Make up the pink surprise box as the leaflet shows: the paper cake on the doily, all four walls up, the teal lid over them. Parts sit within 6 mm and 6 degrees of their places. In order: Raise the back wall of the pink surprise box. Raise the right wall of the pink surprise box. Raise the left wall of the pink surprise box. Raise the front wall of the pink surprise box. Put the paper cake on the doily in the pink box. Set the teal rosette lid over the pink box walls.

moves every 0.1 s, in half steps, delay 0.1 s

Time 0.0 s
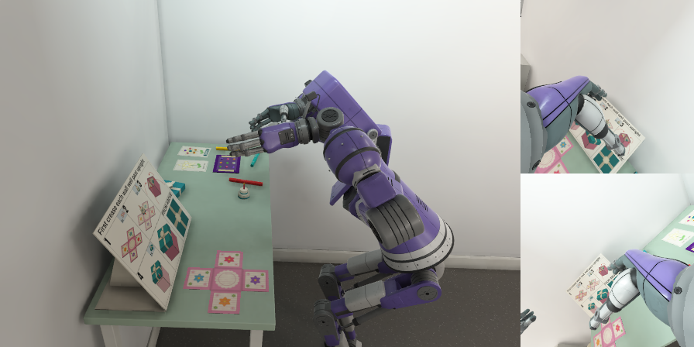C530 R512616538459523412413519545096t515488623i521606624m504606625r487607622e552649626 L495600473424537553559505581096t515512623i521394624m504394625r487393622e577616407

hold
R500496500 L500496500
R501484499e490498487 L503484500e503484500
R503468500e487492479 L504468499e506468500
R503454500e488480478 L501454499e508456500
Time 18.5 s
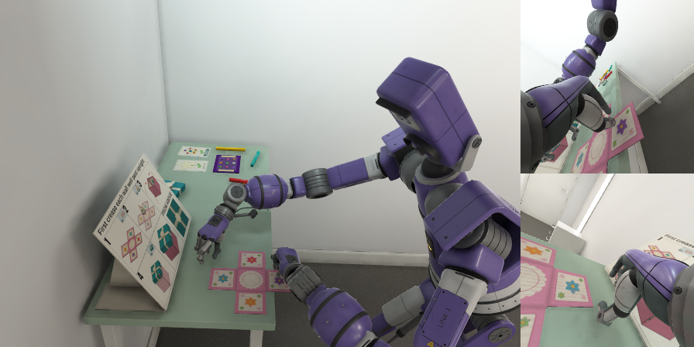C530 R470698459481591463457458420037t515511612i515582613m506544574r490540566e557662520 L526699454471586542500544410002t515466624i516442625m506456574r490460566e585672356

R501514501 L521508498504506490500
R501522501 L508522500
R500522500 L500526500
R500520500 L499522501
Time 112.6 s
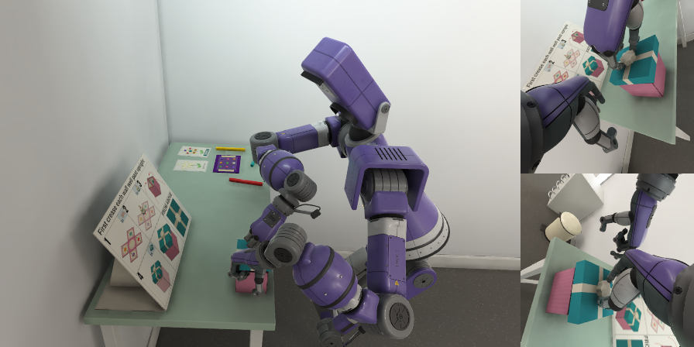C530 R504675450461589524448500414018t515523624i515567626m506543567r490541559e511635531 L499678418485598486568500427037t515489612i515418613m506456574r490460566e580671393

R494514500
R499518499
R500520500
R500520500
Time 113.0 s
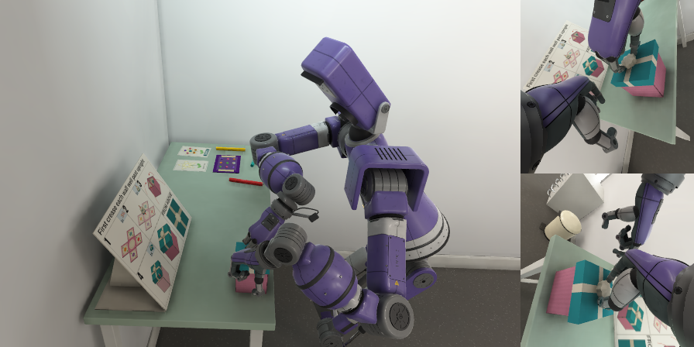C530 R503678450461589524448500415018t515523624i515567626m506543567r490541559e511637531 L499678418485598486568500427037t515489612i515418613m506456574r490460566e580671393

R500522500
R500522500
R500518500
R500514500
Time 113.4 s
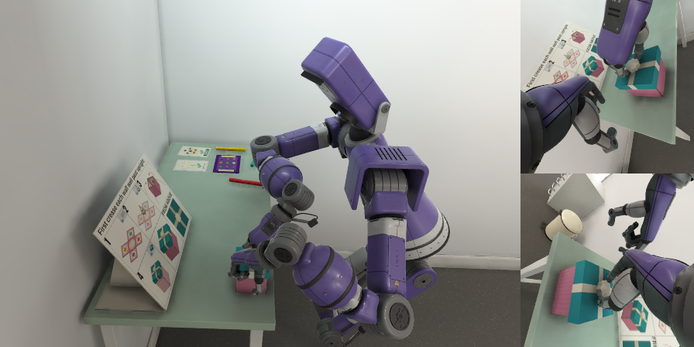C530 R503683450461589524448500415018t515523624i515567626m506543567r490541559e511639531 L499678418485598486568500427037t515489612i515418613m506456574r490460566e580671393

hold
R500502500
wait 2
Rt500503500i501497500
Rt500499500i500499500
Ri500501500
Rt500498500i500502500
Rt500498500i500503500
Rt500497500i500503500
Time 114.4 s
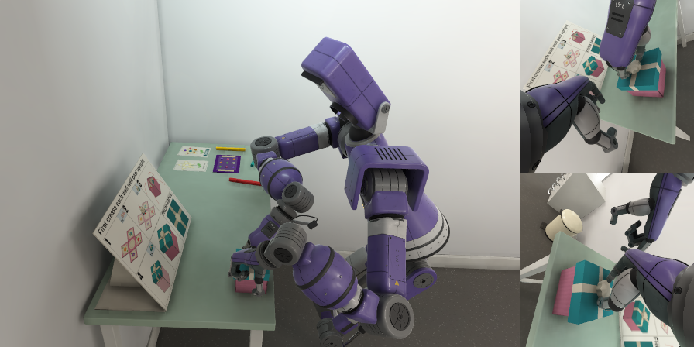C530 R503684450461589524448500415021t515521624i515569626m506544568r490541559e512640532 L499678418485598486568500427037t515489612i515418613m506456574r490460566e580671393

Rt500493500i500511500m500500502r500499503
Rt500496500i500511499m500499503r500499504
Ri501510499m500500505r500499505
Rm500500504
R500494500t501501500i500499500m500501503r500500502 L503496497
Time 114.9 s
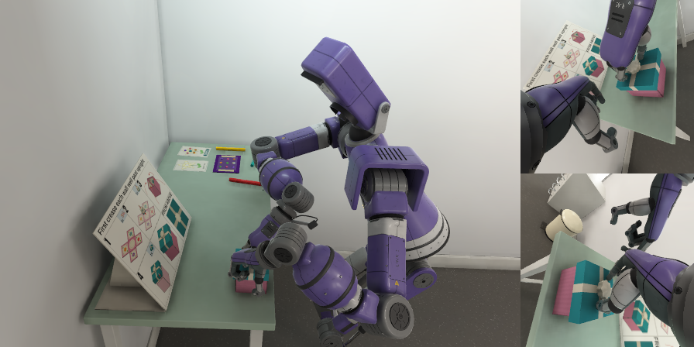C530 R503684450461589524448500415031t514516624i515580625m506543571r490540563e512640532 L499678418485598486568500427037t515489612i515418613m506456574r490460566e580671393

R501480501t501502500i500499501e497484500 L506492491
R507462507t501506499i500494500m501500500e494474503 L511486486
R514444520t501509499i501491500m500500497r500500497e492470509 L514482480
R522438532t500499500i500499500m500500501r500500501e490470518 L517478477
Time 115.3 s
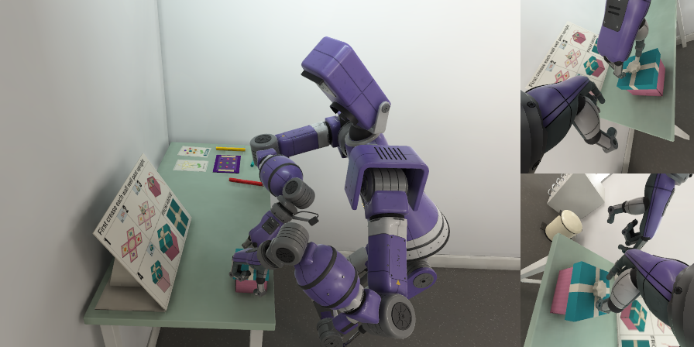C530 R504680451461589524448500415029t515518624i515579625m506544574r490540565e511637532 L500676416485598486569500427037t515489612i515418613m506456574r490460566e581670392

R529440545t499495501i499502500e489454523 L518476476
R533452552i499503500e486434531 L518478479
R537462556e489432534 L517478477
R533472552t500499500e496456527 L513480481
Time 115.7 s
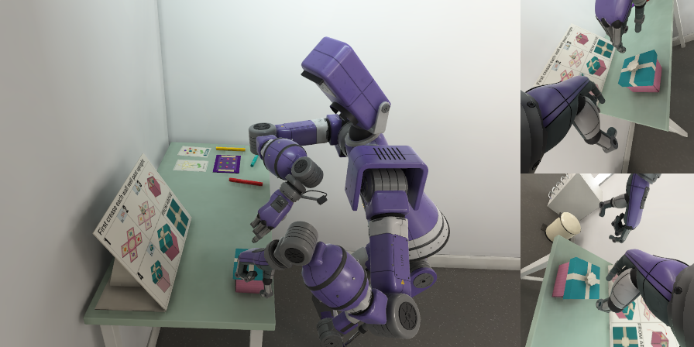C530 R510667460461589523448499415028t515517625i515577625m506544574r490540566e508627537 L504672411485598486568501427037t515489612i515418613m506456574r490460566e583669391

R524484538e499482518 L508488489
R516492524 L504494493
R507496510 L503496494
R501500504 L503498497
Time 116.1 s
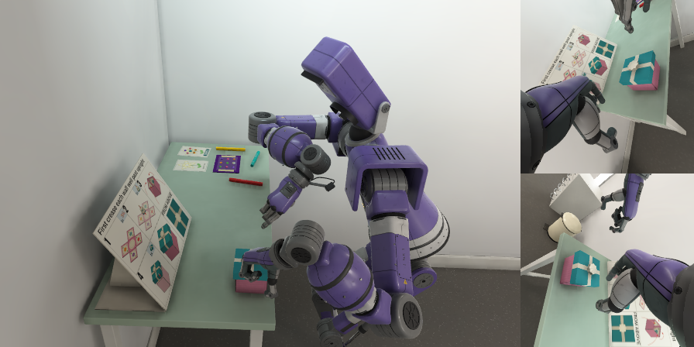C530 R516663468461589524448500415029t515516625i515577625m506544574r490540566e507621542 L506668408485598486568500427037t515489612i515418613m506456574r490460566e583668390

R500500503
hold
L500500500
hold
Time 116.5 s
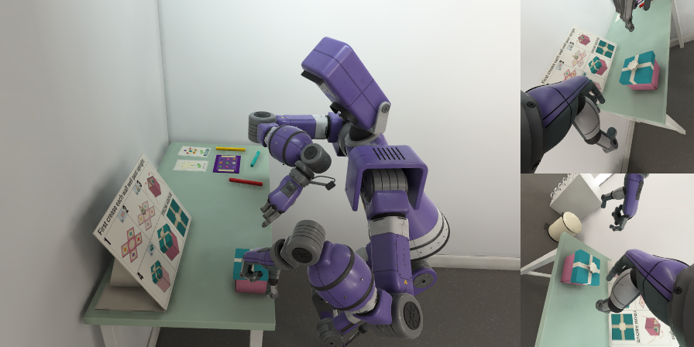C530 R516663469461589524448500415029t515516624i515577625m506544574r490540566e507621543 L507668408485598486568500427037t515489612i515418613m506456574r490460566e584668390

hold
hold
hold
hold
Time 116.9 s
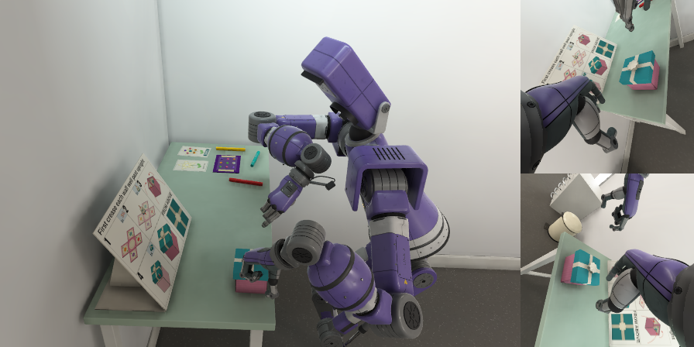C530 R516663469461589524448500415029t515516624i515577625m506544574r490540566e507621543 L507668408485598486568500427037t515489612i515418613m506456574r490460566e584668390

hold
hold
hold
hold
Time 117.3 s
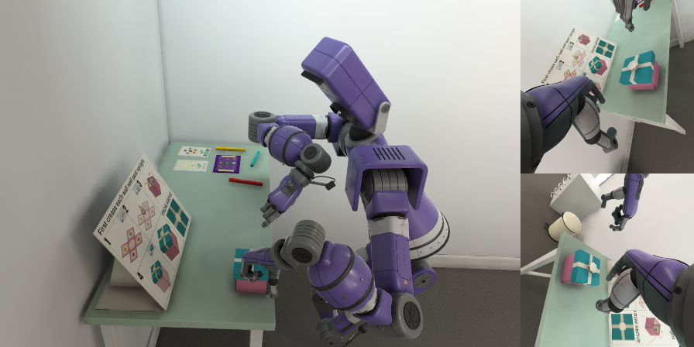C530 R516663469461589524448500415029t515516624i515577625m506544574r490540566e507621543 L507668408485598486568500427037t515489612i515418613m506456574r490460566e584668390

done
